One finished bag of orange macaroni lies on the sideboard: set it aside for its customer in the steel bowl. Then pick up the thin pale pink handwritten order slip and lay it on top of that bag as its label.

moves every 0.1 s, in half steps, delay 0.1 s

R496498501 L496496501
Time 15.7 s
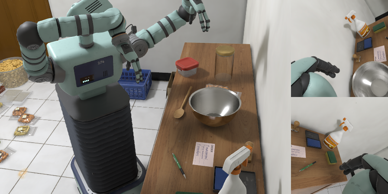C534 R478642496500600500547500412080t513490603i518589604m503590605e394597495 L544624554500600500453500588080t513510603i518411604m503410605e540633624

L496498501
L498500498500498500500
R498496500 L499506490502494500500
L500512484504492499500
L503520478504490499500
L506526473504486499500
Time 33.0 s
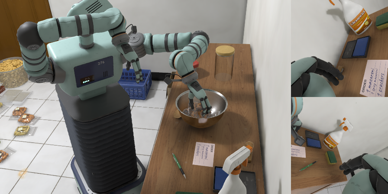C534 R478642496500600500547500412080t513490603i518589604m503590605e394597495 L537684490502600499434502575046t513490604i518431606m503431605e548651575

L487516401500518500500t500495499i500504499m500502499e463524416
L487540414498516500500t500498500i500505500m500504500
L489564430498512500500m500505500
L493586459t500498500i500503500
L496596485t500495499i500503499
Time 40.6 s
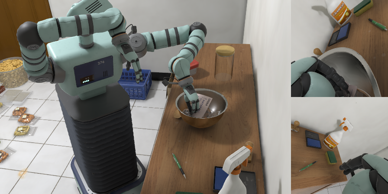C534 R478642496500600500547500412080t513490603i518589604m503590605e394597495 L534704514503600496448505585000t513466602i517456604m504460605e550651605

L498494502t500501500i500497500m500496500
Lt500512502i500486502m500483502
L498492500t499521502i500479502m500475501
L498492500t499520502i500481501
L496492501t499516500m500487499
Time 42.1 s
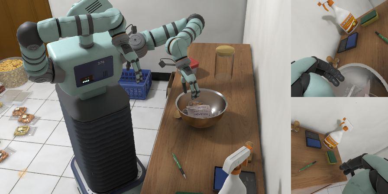C534 R478642496500600500547501412080t513490603i518589604m503590605e394597495 L531681519503600496448505585041t513488604i518435605m504434605e548642609

L450468568
L463480550
L478488529
L485492518
L493492523499496504500e463454535
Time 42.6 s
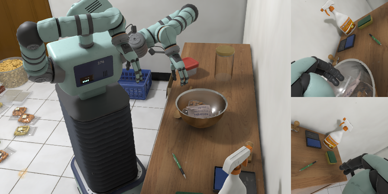C534 R478642496500600500547500412080t513490603i518589604m503590605e394597495 L522674532503600495448505585042t513488604i518434605m504433605e542633620

L489490523500498502500e413386543
L480492513502502498500e413380518
L478496499e457438492
Le493490495
L502498498
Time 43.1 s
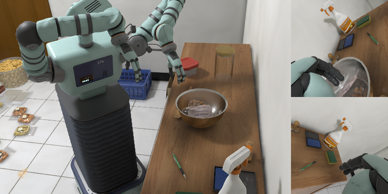C534 R477642496500600500547500412080t513490603i518589604m503590605e394597495 L519673534503600496448505585042t513488604i518434605m504433605e528615626

hold
L497496504
hold
hold
hold
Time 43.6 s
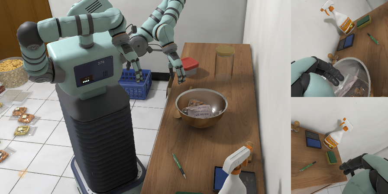C534 R478642496500600500547500412080t513490603i518589604m503590605e394597495 L519674534502600496448505585042t513488604i518434605m504433605e527615626

hold
hold
hold
hold
hold
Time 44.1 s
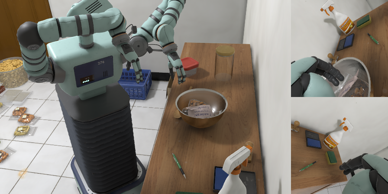C534 R478642496500600500547500412080t513490603i518589604m503590605e394597495 L520674534502600496448505585042t513488604i518434605m504433605e528615626

L498496502
hold
hold
hold
hold
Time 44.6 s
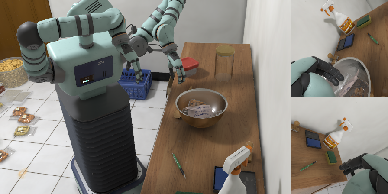C534 R478642496500600500547500412080t513490603i518589604m503590605e394597495 L520674534502600496448505585042t513488604i518434605m504433605e528615626

done
